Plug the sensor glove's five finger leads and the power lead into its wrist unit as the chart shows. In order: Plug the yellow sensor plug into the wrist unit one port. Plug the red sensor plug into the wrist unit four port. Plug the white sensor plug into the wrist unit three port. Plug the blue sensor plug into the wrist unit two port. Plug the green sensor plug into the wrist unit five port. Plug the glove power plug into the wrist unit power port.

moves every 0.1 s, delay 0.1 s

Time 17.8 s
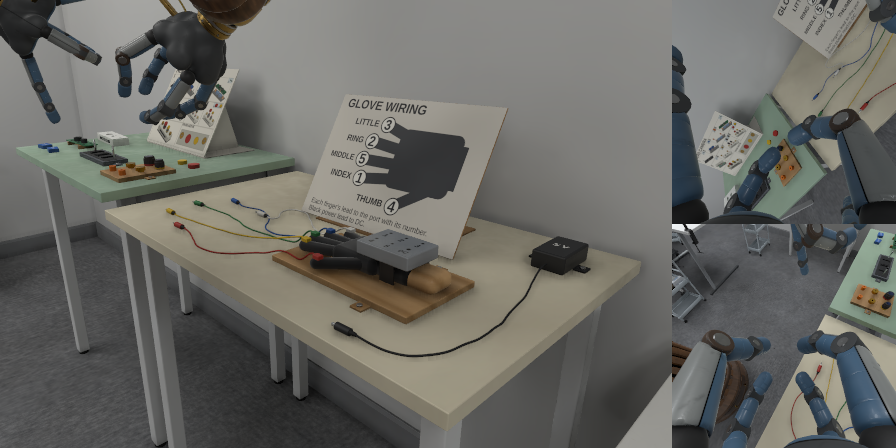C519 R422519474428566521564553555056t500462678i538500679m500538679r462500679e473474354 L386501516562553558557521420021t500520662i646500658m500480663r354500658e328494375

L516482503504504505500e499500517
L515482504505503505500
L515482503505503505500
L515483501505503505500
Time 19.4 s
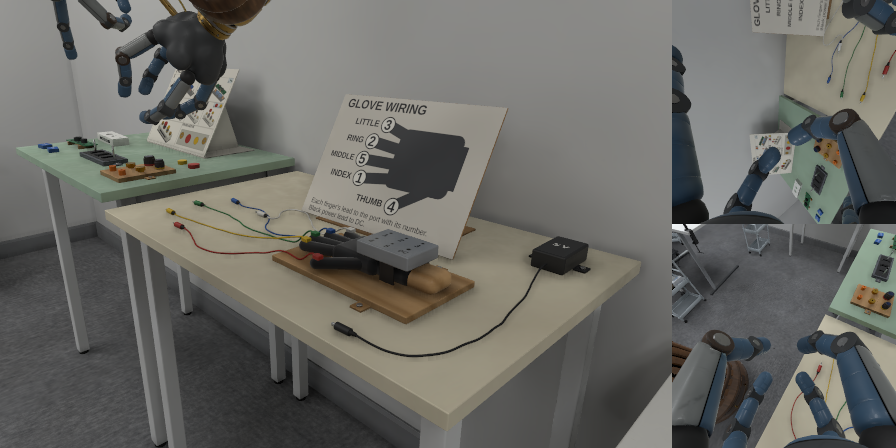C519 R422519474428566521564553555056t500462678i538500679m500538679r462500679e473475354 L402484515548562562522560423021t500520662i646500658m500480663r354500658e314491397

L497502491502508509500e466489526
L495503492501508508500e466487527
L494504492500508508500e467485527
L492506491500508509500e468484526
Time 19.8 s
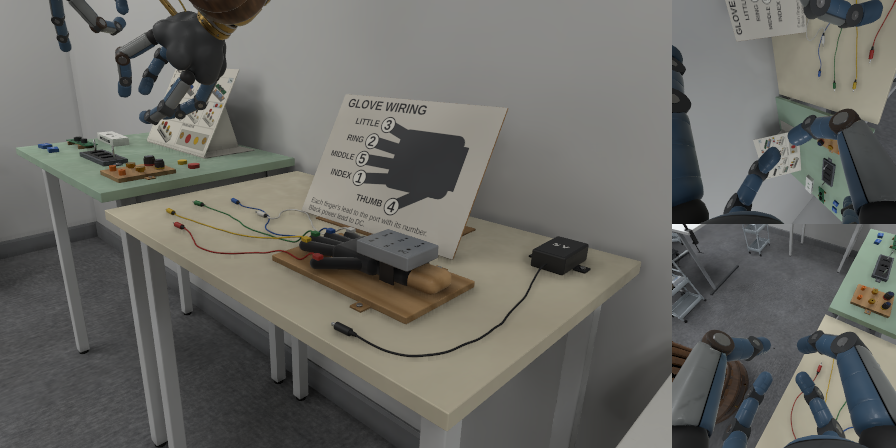C519 R422519474428566521564553555056t500462678i538500679m500538679r462500679e473475354 L400486512546566559505564424021t500520662i646500658m500480663r354500658e300486406

L491507490500508509500e469483525
L490508490499507509500e471482523
L487510490498506509500e473481521
L486512489498506509500e473481519
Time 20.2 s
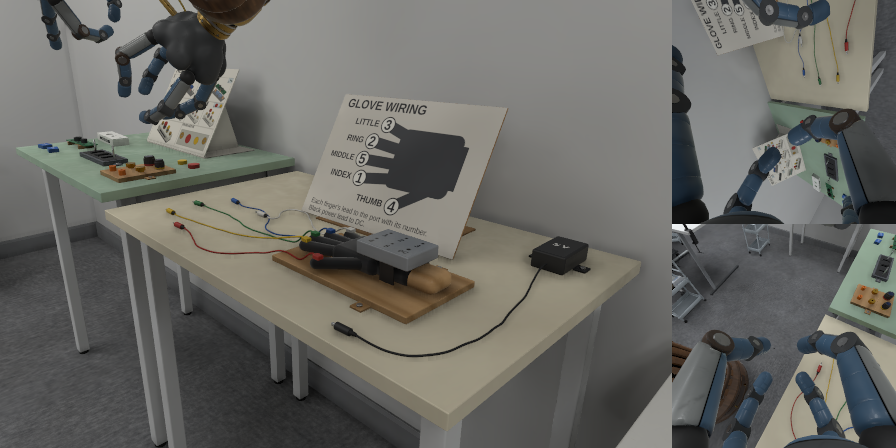C519 R422519474428566521564553555056t500462678i538500679m500538679r462500679e473474354 L395490508542573554488564424021t500520662i646500658m500480663r354500658e287479414

R500499498 L484513489498506509500e474481518
L482513489497506509500e475480518
L480513490497505509500e476480516
L480513490497504509500e478480515
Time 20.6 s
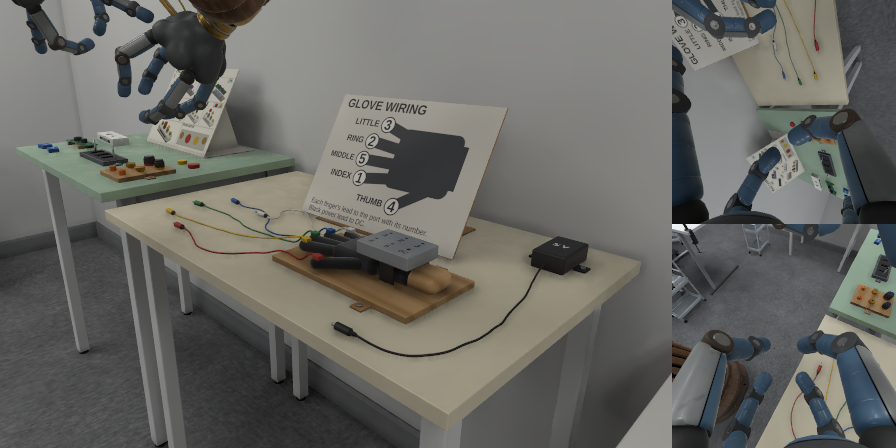C519 R422519474428566521565553555056t500462678i538500679m500538679r462500679e473475354 L387496504536580549474559424021t500520662i646500658m500480663r354500658e275471420

L479513489497504509500e480480514
L478513489497504509500e481481512
L478512489497504508500e482481511
L478511490497503508500e483481510
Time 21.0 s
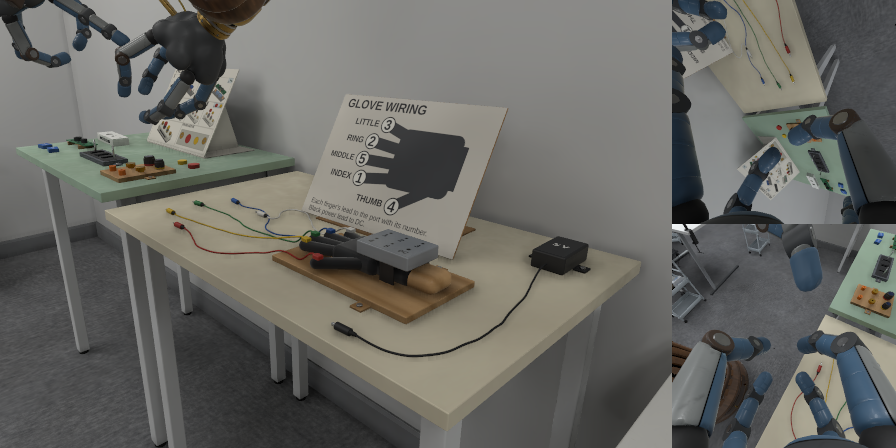C519 R422519474428566521564553555056t500462678i538500679m500538679r462500679e473475354 L377503499528585544462552423021t500520662i646500658m500480663r354500658e265463424

L477511490497502508500e485482510
L478511490496502508500e486483509
L479509491497502507500e488484508
L480508491497502506500e489485507
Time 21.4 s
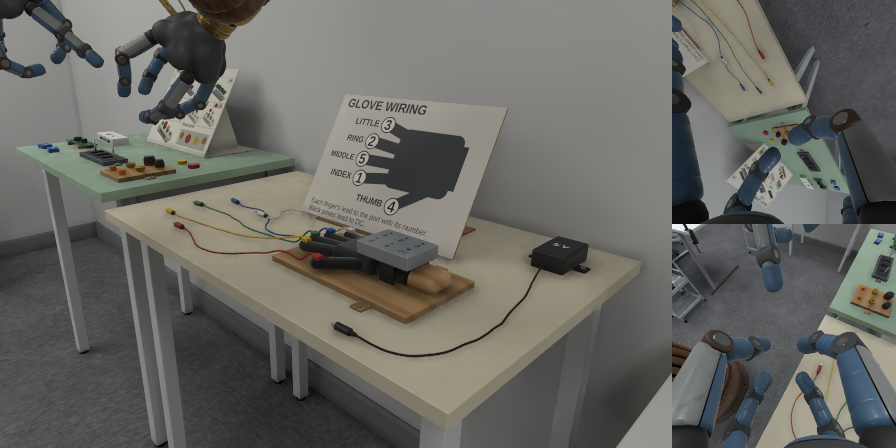C519 R422519474428566521564553555056t500462678i538500679m500538679r462500679e473475354 L367508496520590540454544423021t500520662i646500658m500480663r354500658e258455426

L480507491497501506500e490486506
L482506492497501506500e492487506
L484506493498501505500e493488506
L485505494498501504500e494490505
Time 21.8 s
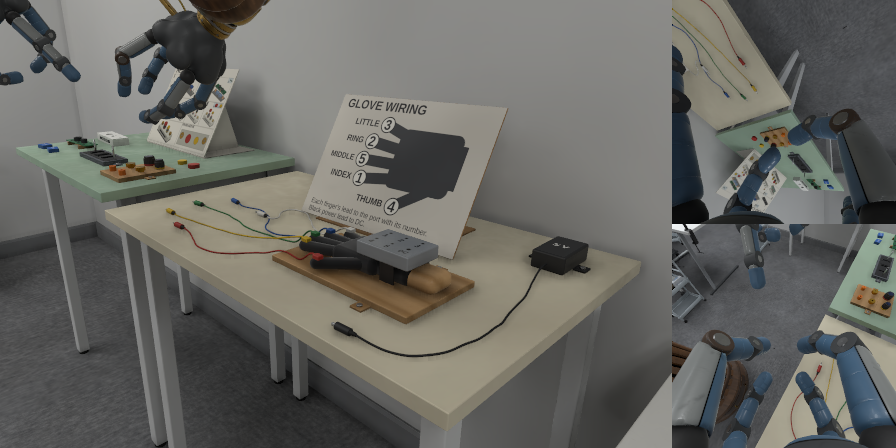C519 R422519474428566521564553555056t500462678i538500679m500538679r462500679e473475354 L359511493513592536450538422021t500520662i646500658m500480663r354500658e253449427

L488504494498501504500e495492504
L490502495e497493503
L492502495499500503500
L494501496
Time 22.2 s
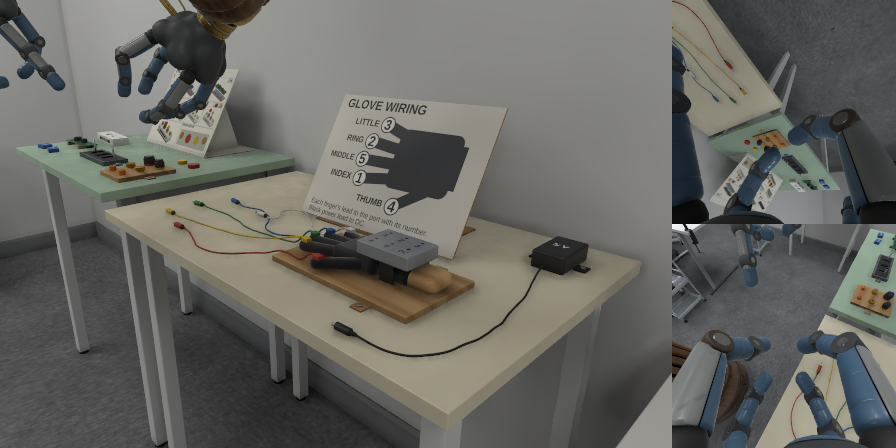C519 R422519474428566521565553555056t500462678i538500679m500538679r462500679e473475354 L354513491509594534447534422021t500520662i646500658m500480663r354500658e251446428

L496500497499500501500
hold
hold
hold
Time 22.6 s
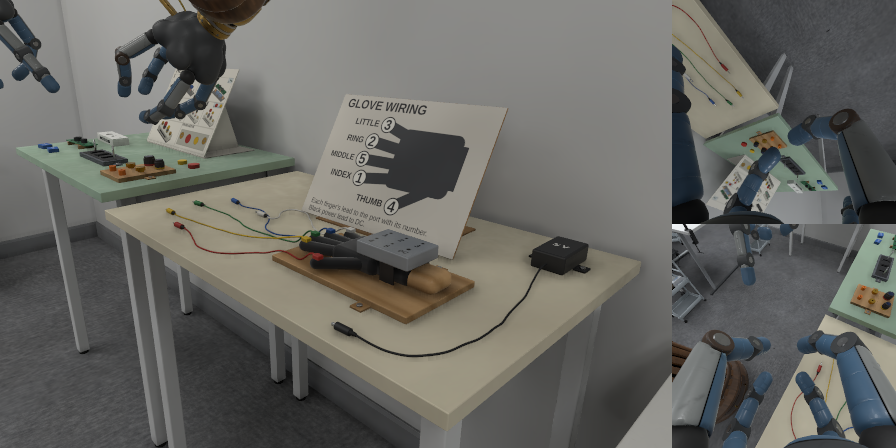C519 R422519474428566521565553555056t500462678i538500679m500538679r462500679e473475354 L353513490508594533447532422021t500520662i646500658m500480663r354500658e250446427

L500500499
L500502499
Re504502503 L501504498e502504504
R500498498e505506503 L501507498e501508504
Re504509504 L500509498e501511503
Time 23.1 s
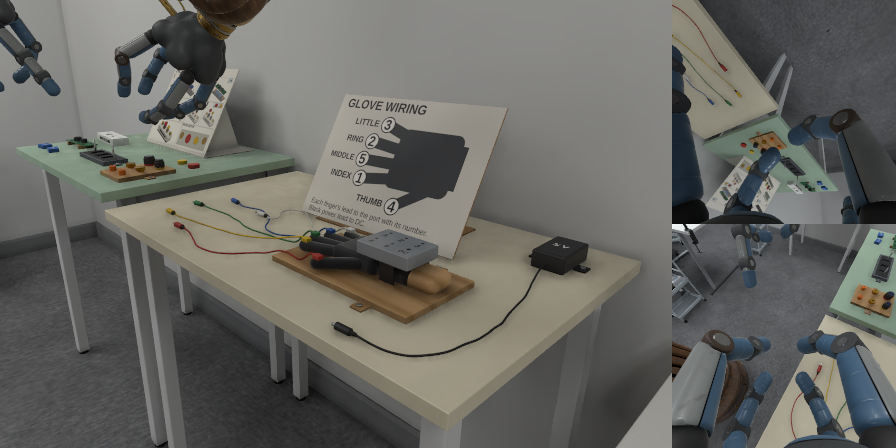C519 R422519474428566522565553555056t500462678i538500679m500538679r462500679e474476354 L353516490508594533447532422021t500520662i646500658m500480663r354500658e250448428

Re503509504 L500511499e502513502
Re504511504 L500513499e502515502
Re504512505 L500515498e502517502
Re504514505 L500517498e502519502
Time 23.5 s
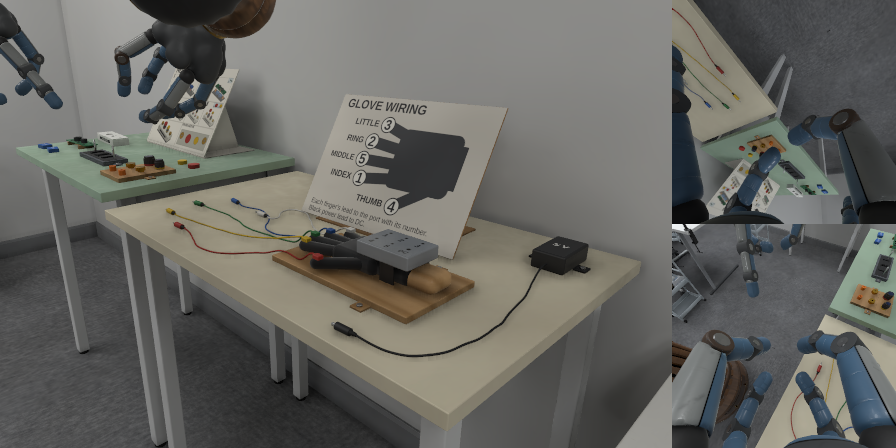C519 R422519474428566521565553555056t500462678i538500679m500538679r462500679e476482354 L353522490508594533447532421021t500520662i646500658m500480663r354500658e250454428

Re505515505 L501519498e502520502
Re505515506 L501520499e502521503
Re505515506 L500520499e502521502
Re505514506 L500520498e502521502
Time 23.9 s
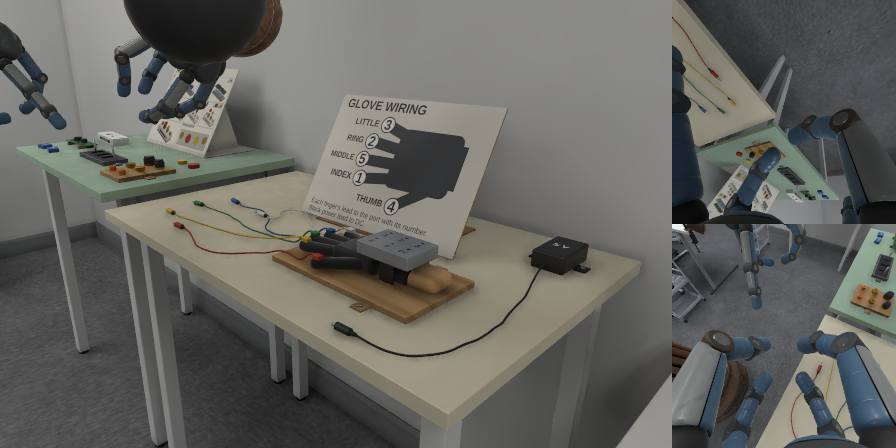C519 R422519474428566522565553555056t500462678i538500679m500538679r462500679e477489355 L353531491508594533447532422021t500520662i646500658m500480663r354500658e250463428

Re506514506 L500520498e502521501
Re505514507 L500520498e502521502
Re505514507 L500520498e502521502
Re505514507 L500519499e502521502
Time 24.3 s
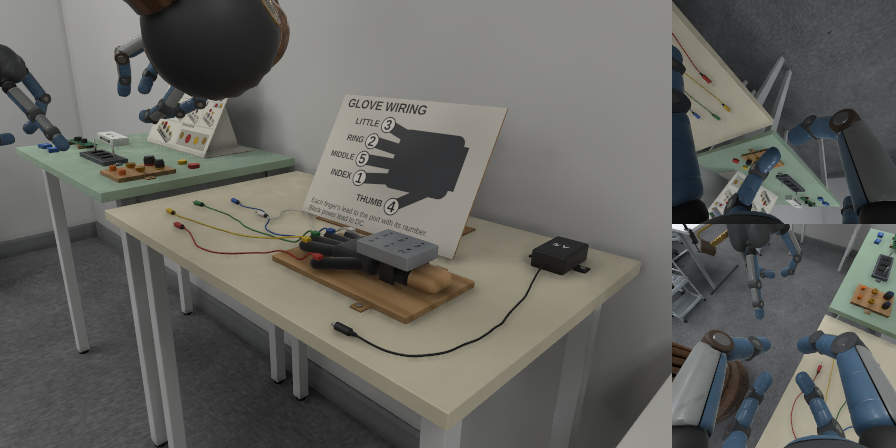C519 R422519474428566521565553555056t500462678i538500679m500538679r462500679e479496357 L353540490508594533447532422021t500520662i646500658m500480663r354500658e250472428

Re506513507 L500517499e502521502
Re506513507 L501516499e502520503
Re504511507 L501514498e502517503
R500499499e503508506 L500512498e502514502
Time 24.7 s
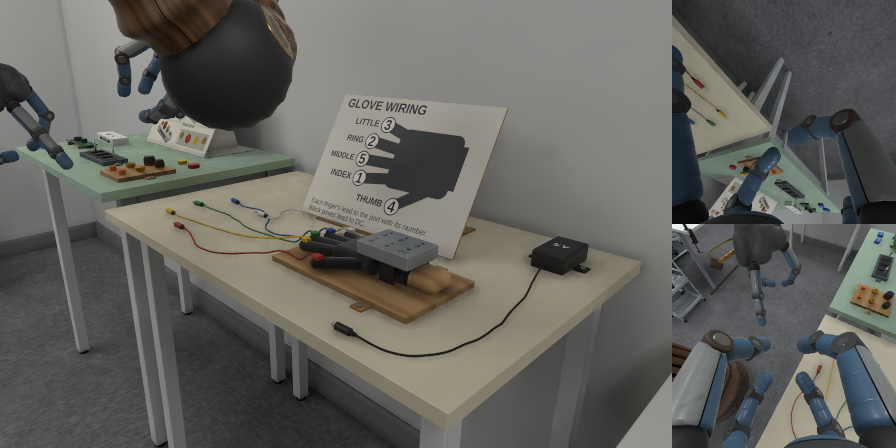C519 R422519474428566521565553555056t500462678i538500679m500538679r462500679e482502359 L353548490508594533447532422021t500520662i646500658m500480663r354500658e250480428

Re503506505 L500510499e502511502
R500500498e502505504 L500509499e502509502
Re502503503 L500506498e502507502
L500503498e502504502
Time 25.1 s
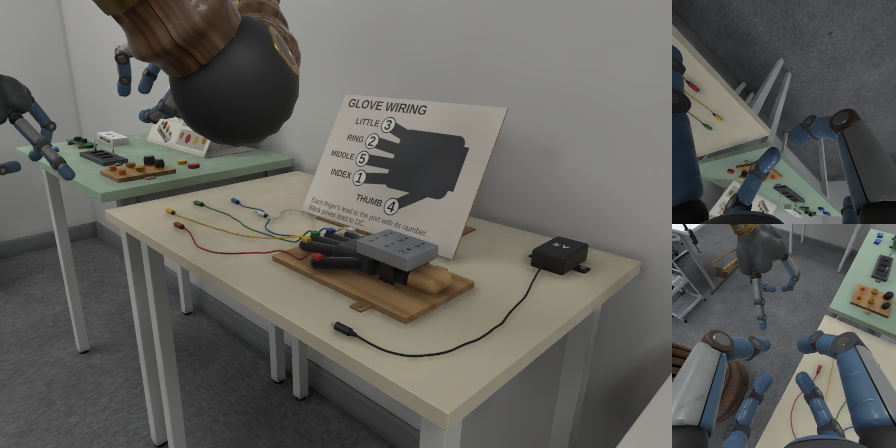C519 R422519474428566521565553555056t500462678i538500679m500538679r462500679e483505360 L353552490508594533447532422021t500520662i646500658m500480663r354500658e250484428

Le502502502
hold
hold
B502501497
B509504487
